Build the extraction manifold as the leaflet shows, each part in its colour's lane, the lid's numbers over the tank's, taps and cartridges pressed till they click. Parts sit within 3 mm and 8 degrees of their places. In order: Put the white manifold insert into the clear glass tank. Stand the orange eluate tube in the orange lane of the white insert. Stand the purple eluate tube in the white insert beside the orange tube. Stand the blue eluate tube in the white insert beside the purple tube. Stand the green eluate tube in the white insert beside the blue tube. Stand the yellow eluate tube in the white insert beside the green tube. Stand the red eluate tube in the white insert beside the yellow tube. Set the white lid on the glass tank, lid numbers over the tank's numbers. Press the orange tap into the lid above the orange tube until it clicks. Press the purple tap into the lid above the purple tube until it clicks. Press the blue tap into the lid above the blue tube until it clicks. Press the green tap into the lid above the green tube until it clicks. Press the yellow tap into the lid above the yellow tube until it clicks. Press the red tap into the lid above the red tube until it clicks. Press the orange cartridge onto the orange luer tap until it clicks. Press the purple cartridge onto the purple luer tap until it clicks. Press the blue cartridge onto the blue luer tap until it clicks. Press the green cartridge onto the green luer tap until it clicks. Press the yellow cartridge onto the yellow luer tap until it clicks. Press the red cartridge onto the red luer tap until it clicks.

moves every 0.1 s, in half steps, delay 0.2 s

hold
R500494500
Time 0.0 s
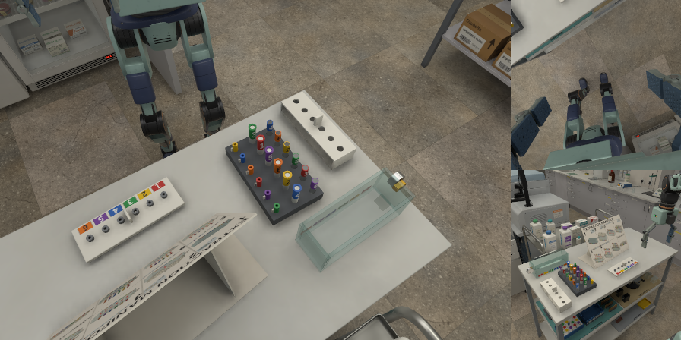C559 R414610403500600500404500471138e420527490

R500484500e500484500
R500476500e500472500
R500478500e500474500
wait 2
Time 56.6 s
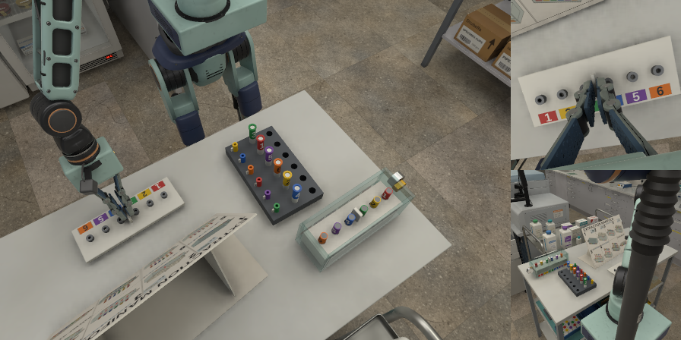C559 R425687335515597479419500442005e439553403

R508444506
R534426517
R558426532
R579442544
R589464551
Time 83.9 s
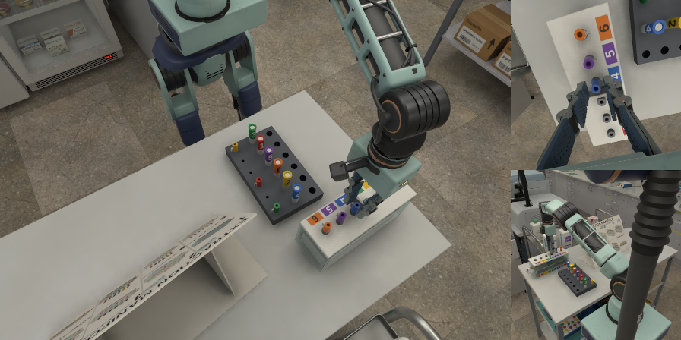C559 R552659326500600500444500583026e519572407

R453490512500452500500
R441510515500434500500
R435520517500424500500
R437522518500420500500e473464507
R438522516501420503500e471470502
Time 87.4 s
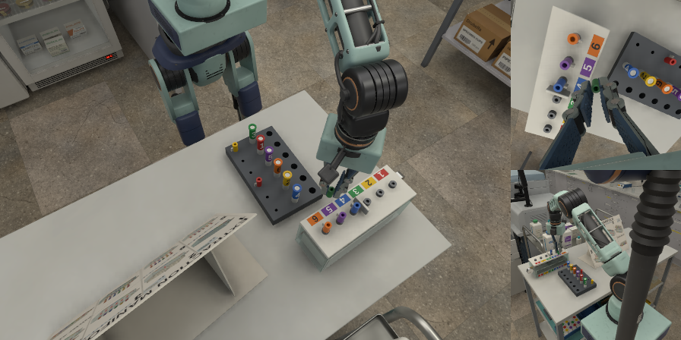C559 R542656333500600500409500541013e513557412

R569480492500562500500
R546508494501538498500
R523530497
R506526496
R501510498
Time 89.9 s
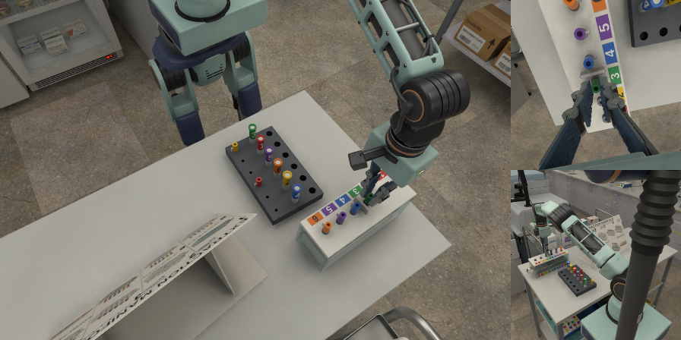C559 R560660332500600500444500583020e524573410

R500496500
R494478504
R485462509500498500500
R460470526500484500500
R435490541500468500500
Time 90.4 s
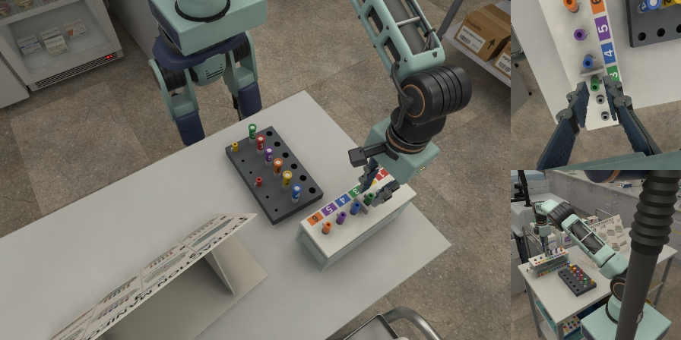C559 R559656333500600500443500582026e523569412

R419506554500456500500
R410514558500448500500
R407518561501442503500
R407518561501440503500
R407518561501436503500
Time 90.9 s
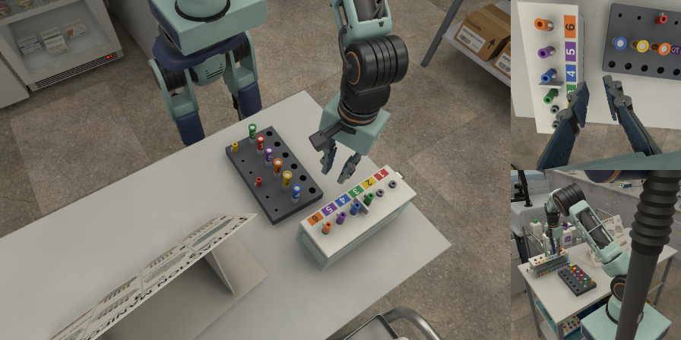C559 R540657345501600499417501556026e516551421

R407518561501434503500
R407518561502436501500
R408518559502438501500
R408518559501438503500
R409518560501442503500
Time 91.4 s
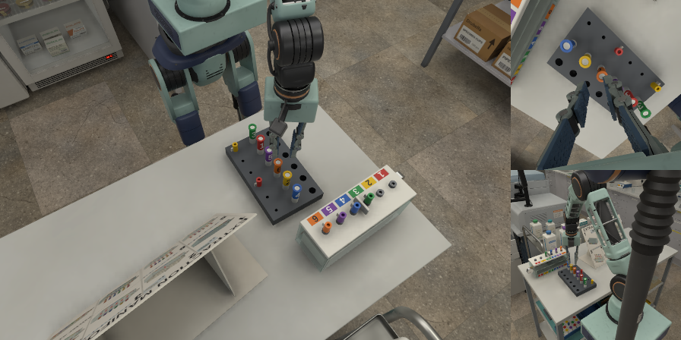C559 R512662363501600498400501493026e496534429

R409518560502450501500
R415518554502456501500
R438520540501470503500
R465520524501484503500
R487514510
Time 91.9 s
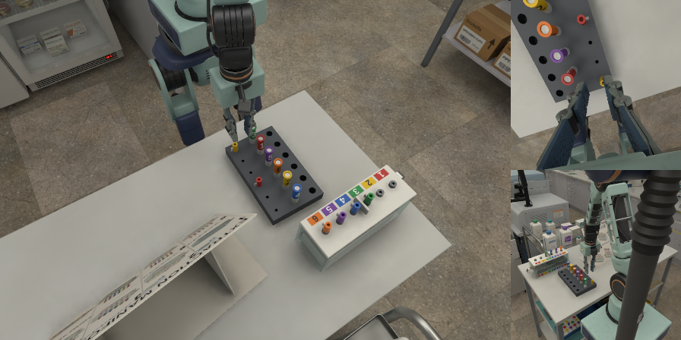C559 R489667378500600498413500452026e483528434

hold
hold
R500500500
R500504500
R500526500
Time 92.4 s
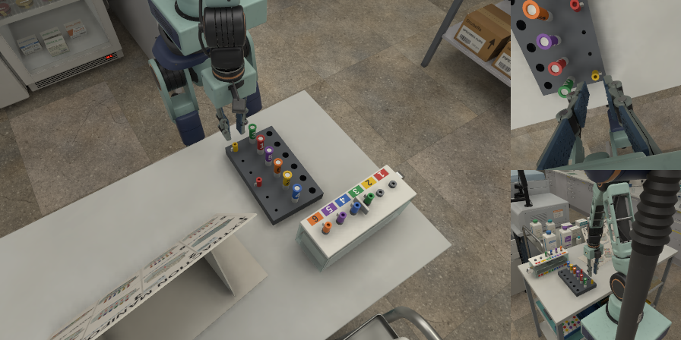C559 R487669380500600499414499449026e482528433

R500552500503500499500
R500562500
R500556500500500500474
R501532503
hold
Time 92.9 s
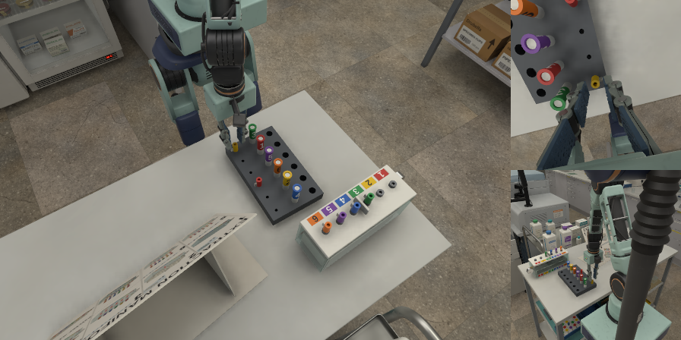C559 R487681379500600500414500449023e485534423

R500500500
hold
hold
R500496500
R501474498
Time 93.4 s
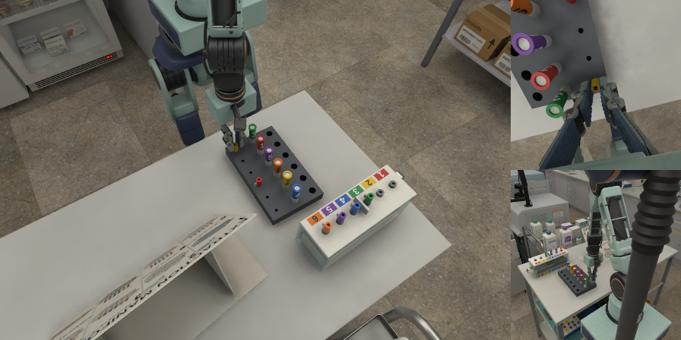C559 R488682380500600500414500449013e486535422

R506448496500502500500
R525428487500508500500
R548424476502516501500
R571442464502530501500
R586466455500542500500
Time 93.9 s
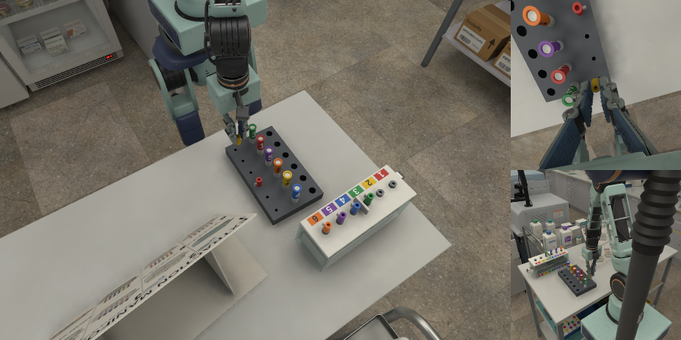C559 R491670378500600499412500453013e485530430

R593480450500550500500e559524491
R595484450500554500500
R596484451498556499500
R595484450498558499500
R592486451498560499500
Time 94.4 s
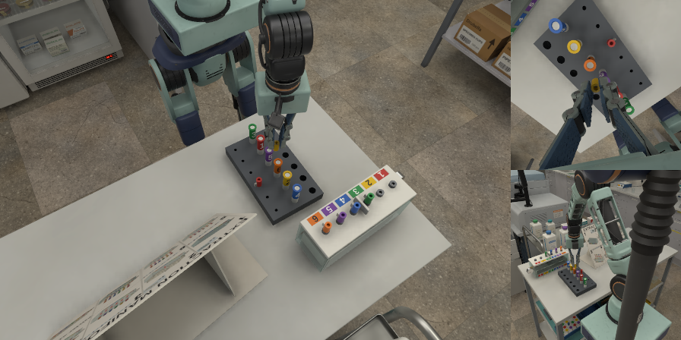C559 R518661363499600500400499501013e500536430

R595486450498560499500
R596484451499560497500
R595484450498558499500
R593484450498554499500
R595484450498552499500
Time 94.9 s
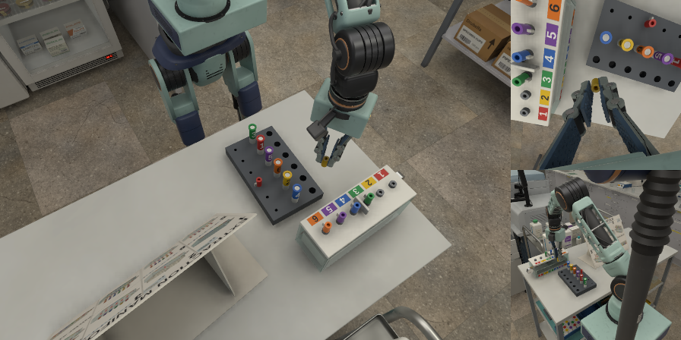C559 R544656350499600501416499554013e516549425

R590486451499546497500
R582488454499538497500
R558498469498524499500
R534506482498512499500
R513506490
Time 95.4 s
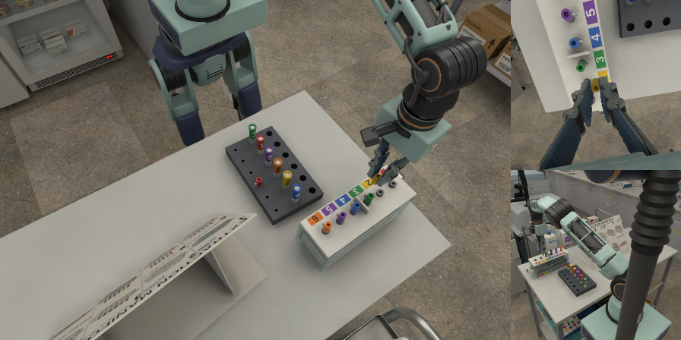C559 R566654338499600501442499582013e526569414

R502502496
R500500500499500497500
hold
hold
R501512498
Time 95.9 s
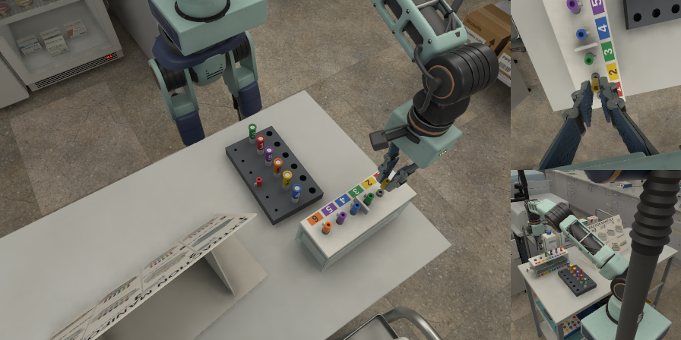C559 R568654337500600500444500583013e526571414

R501524498
R501526498
R502522501
R499526502502500501500
R499536502501500503500
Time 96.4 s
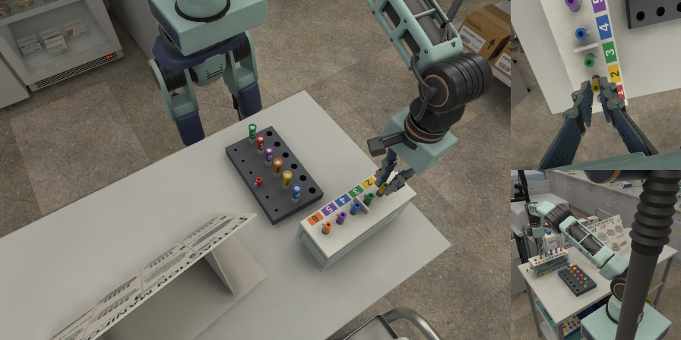C559 R568659337500600500444500583013e527573413

R497548503503500503500
R497562503505500504500
R497564503
hold
hold
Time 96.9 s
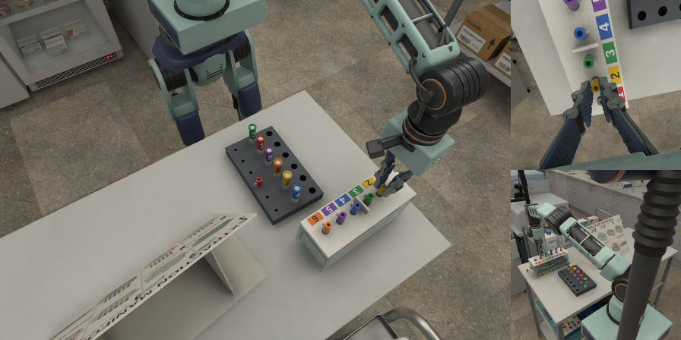C559 R568660337500600500444500583013e527575412

R498544504
R499530502504500502500
R499514502502500501500
R500502500500500500513
R500500500
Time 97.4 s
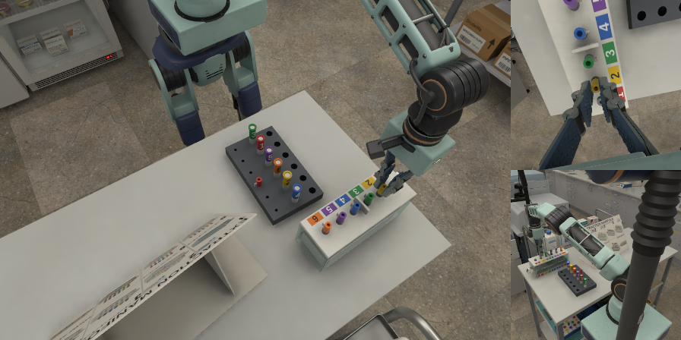C559 R568660337500600500444500583013e527574412

hold
hold
R498498499
R495482502
R486466502500498500500
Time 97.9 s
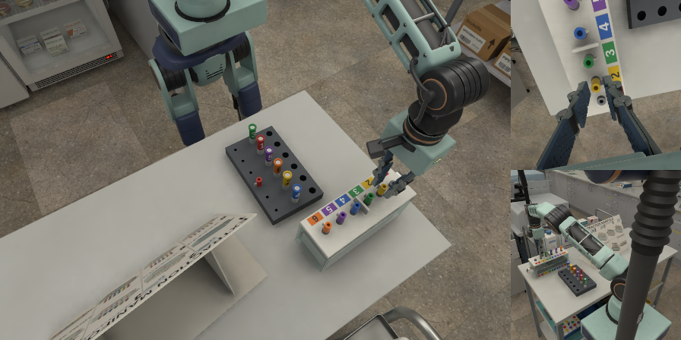C559 R568660337500600500444500583025e527573413

R461472509500482500500
R434492516500462500500e481440529
R415508523500448500500
R408516524500438500500
R402520524500430500500
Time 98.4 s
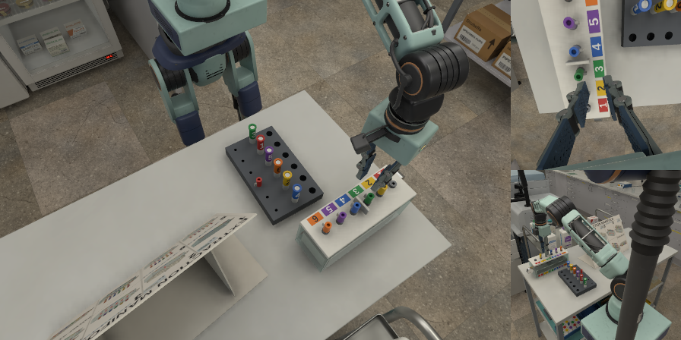C559 R557656340500600500429500570026e524564417

R402520524502426501500
R403520527501424503500
R402520524501422503500
R403518525502426501500
R402518524502430501500
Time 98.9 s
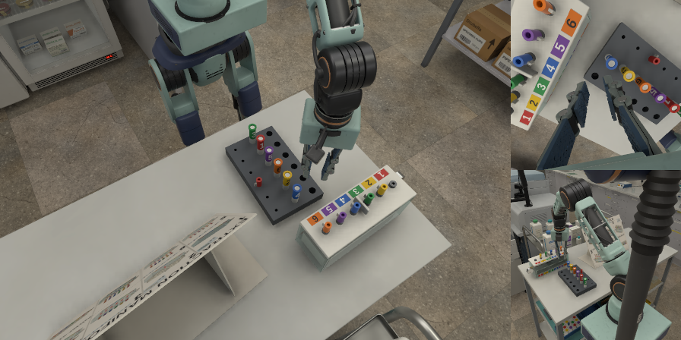C559 R531661347500600499400500510026e510548420

R406518524500438500500
R413518522500448500500
R439520514502466501500
R465520509501482503500
R488514503
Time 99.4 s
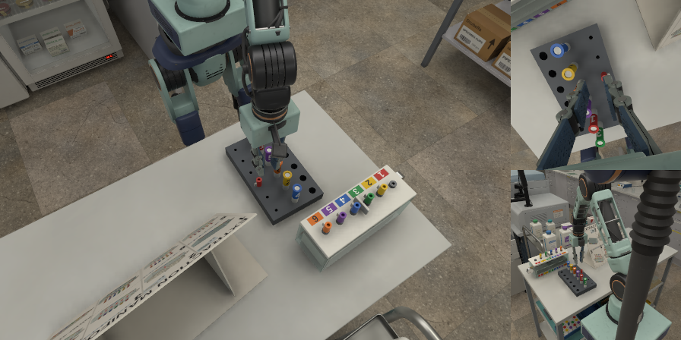C559 R504667353501600500412501452026e492539419

R497504501
R500502500500500500500
hold
hold
R500526500
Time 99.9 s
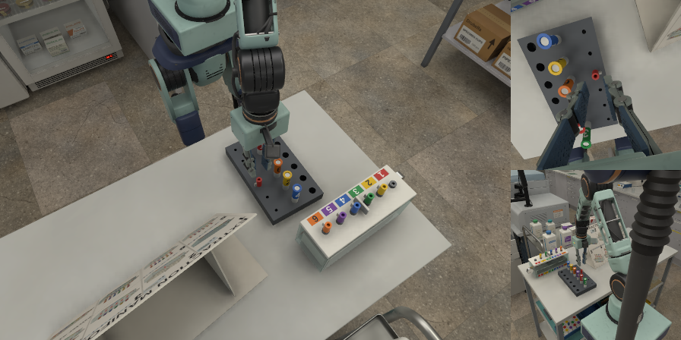C559 R503669354500600500414500449026e492539419

R500554500
R500564500
R500556500500502500474
R499534502
hold
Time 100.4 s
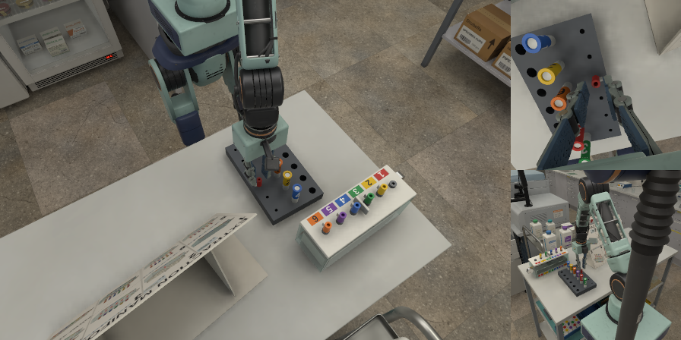C559 R503679354500600500414500449026e494544414

hold
hold
hold
hold
hold
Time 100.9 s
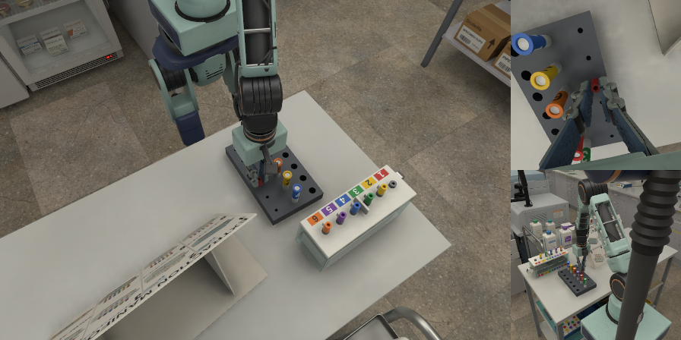C559 R503682354500600500413500450013e494546412

R500496500
R501474498
R504450500
R519426497500502500500
R537418495502510501500
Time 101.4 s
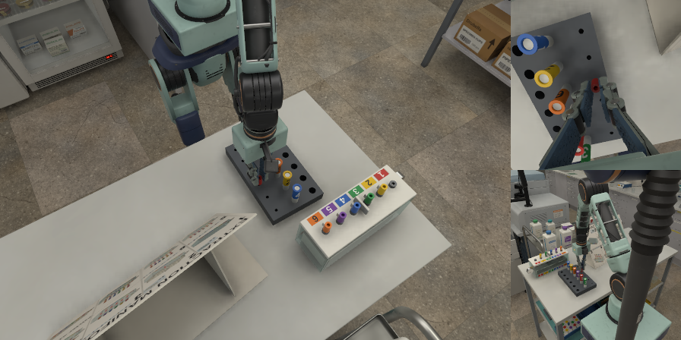C559 R503678354500600500413500450013e494544413

R564434489502530501500
R587456486500550500500
R599474485499560502500
R603482485500564500500e567530508
R606486484500570500500
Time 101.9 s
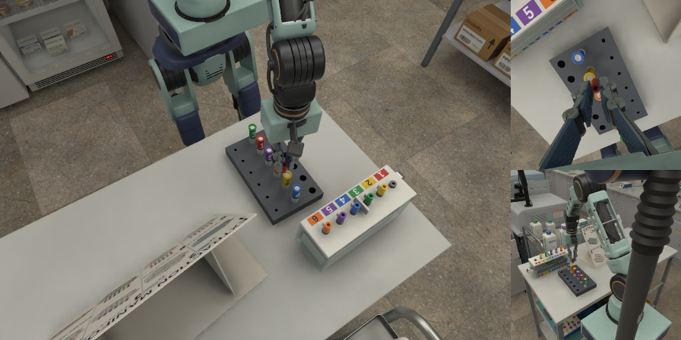C559 R522661351499600500402499481013e502542421

R604486483498572499500
R601484484498572499500
R601484484499572497500
R601484484498568499500
R599484485498564499500
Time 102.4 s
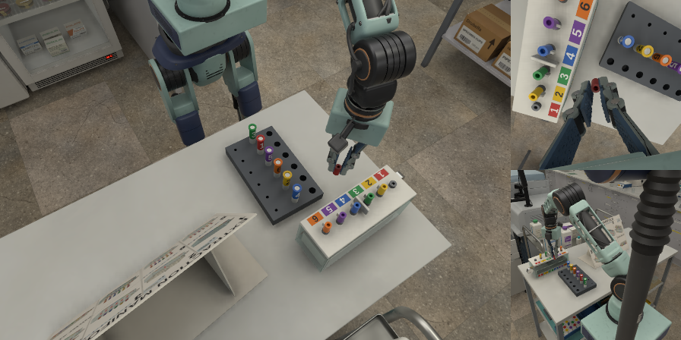C559 R550656346499600500411499546013e519554422

R599484485498556499500
R588488485499546497500
R560500489499530497500
R532508492499514497500
R512506497
